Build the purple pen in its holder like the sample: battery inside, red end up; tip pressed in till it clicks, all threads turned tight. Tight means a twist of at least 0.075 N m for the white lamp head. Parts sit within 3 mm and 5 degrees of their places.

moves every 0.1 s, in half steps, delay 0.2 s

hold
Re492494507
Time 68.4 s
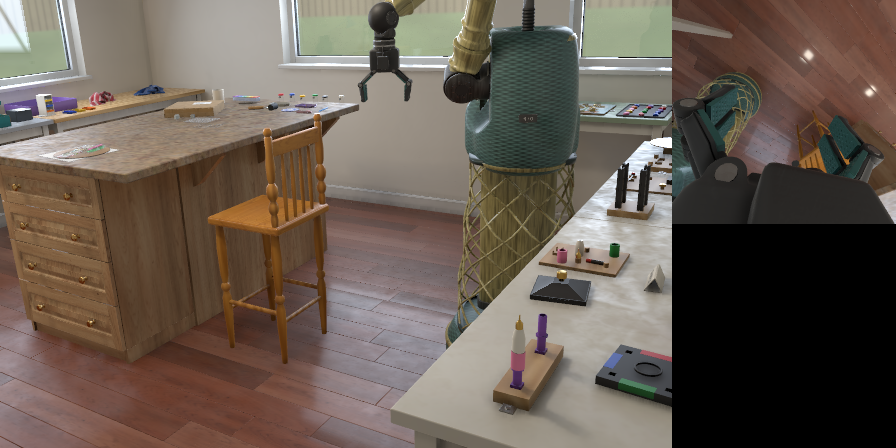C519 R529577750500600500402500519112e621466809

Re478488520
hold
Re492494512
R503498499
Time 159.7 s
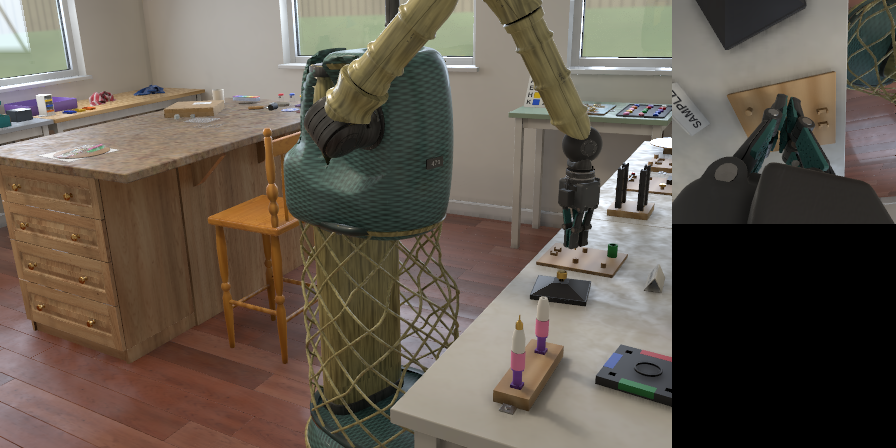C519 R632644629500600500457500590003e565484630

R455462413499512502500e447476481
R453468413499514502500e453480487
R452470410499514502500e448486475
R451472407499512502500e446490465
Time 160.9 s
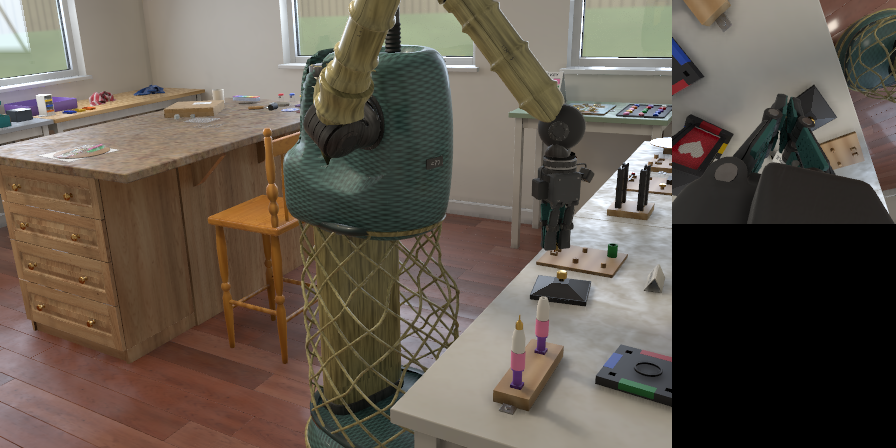C519 R600624568500600501487499599003e527478606

R452488405497514501500e462512469
R450490406499514502500e466516469
R451492407499512502500e467520467
R454496411499510502500
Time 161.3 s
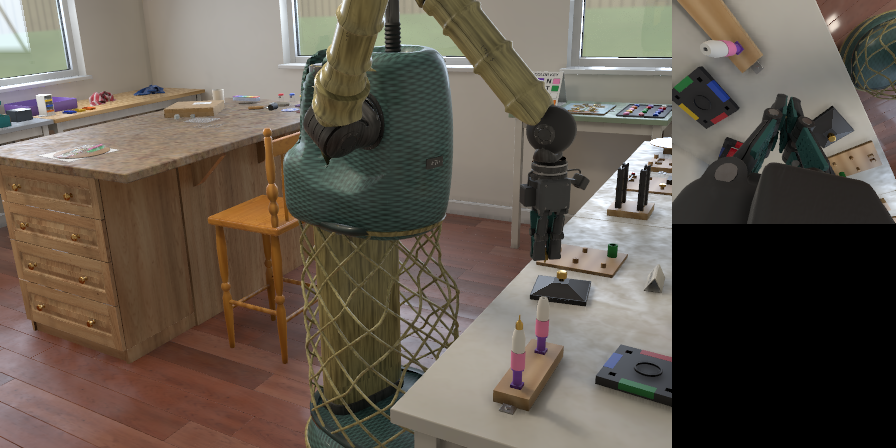C519 R588622547500600500497500600003e518482598

R458500420498508499500
R470502440498504499500
R482504466
R492504485e495508488
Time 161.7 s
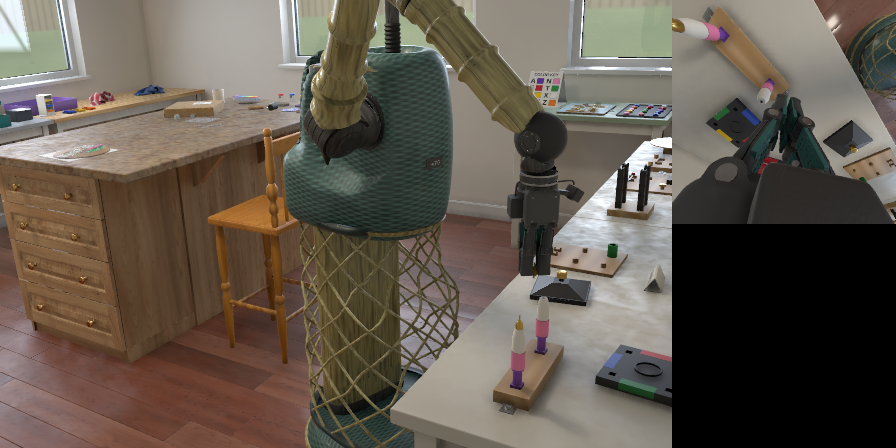C519 R578621528500600500504500600003e512486592

R497502492
hold
hold
hold
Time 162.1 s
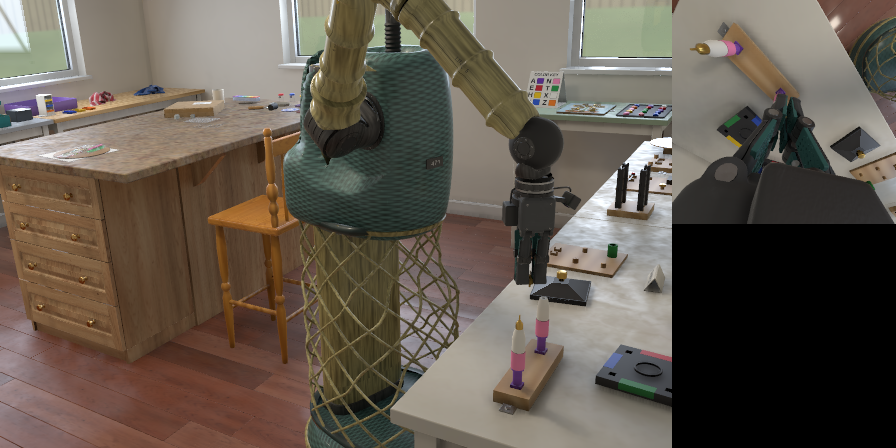C519 R576622524500600500504500600003e511487590

hold
hold
R500500500
hold
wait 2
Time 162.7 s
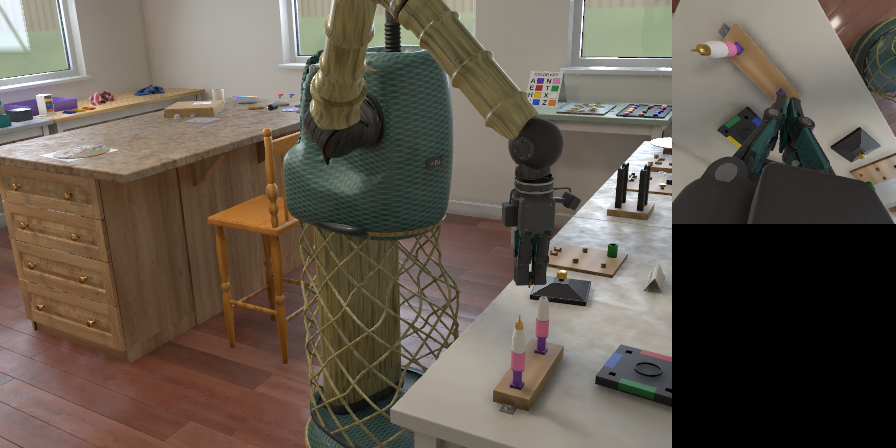C519 R576622524500600500504500600003e511487590

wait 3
R516504499
R531510496500502500500
R531516496
R522518496
R508514497
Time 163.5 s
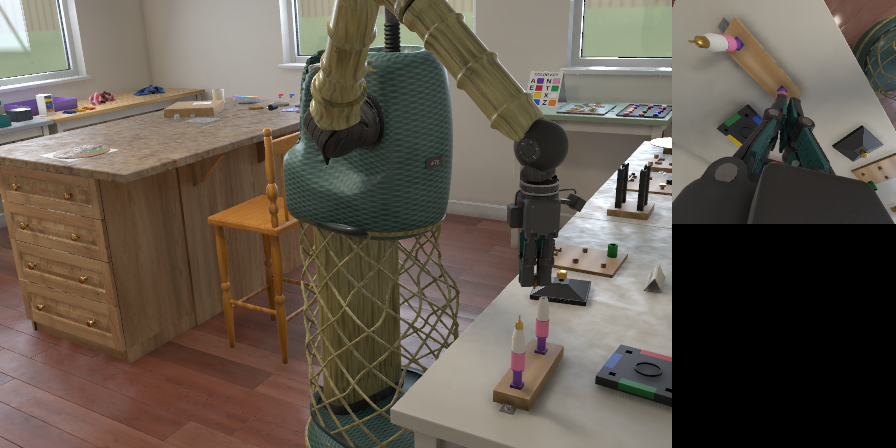C519 R581623524500600500504500600003e516490589

R500510500
R499510502
R502512501
R500514500
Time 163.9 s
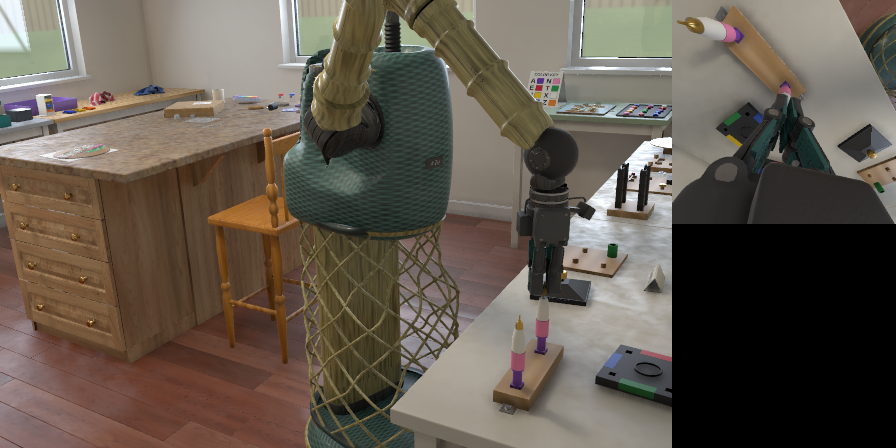C519 R582627523500600500505500600003e517491588

R500518500
R499522502e500512491
R498526499
R498528499
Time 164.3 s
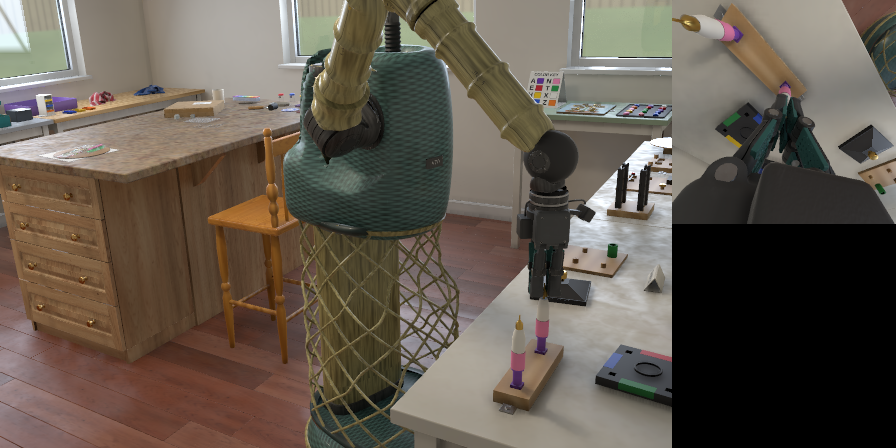C519 R583628523500600500505500600003e518492587

R498530499
hold
hold
R497522501
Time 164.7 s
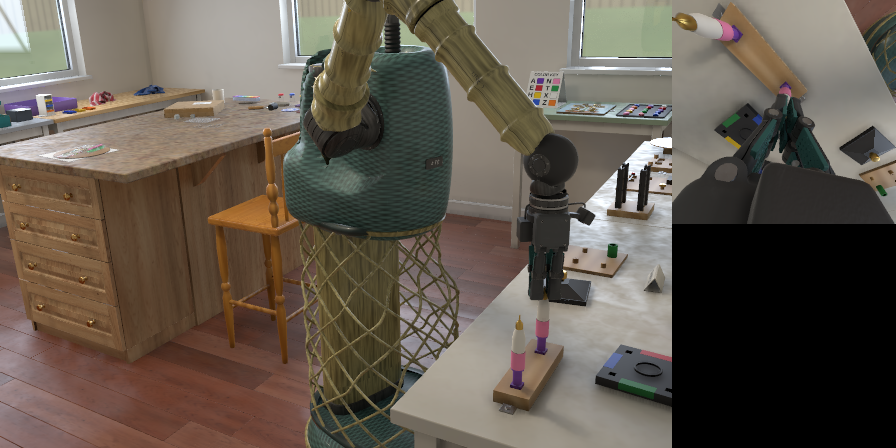C519 R583629523500600499505501600003e518492587

R497516501
R499510502
R500504500
R500502500
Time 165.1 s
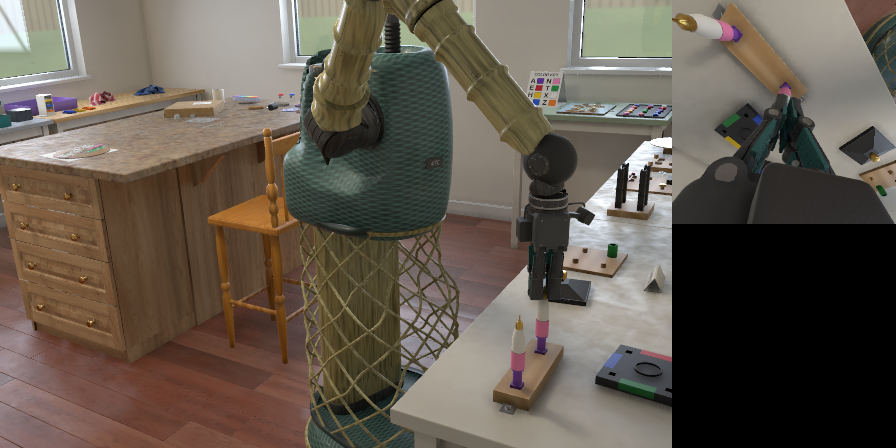C519 R582629523500600500505500600003e518492587

hold
R499502502
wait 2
R499502502500500500540
R499502502500500500540
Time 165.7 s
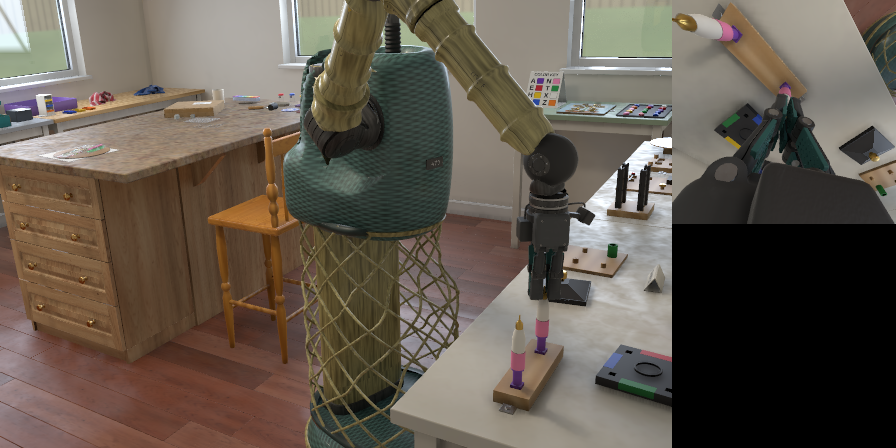C519 R582629523500600500505500600003e518492587

R500500500500500500539
hold
R502496501
R504482502
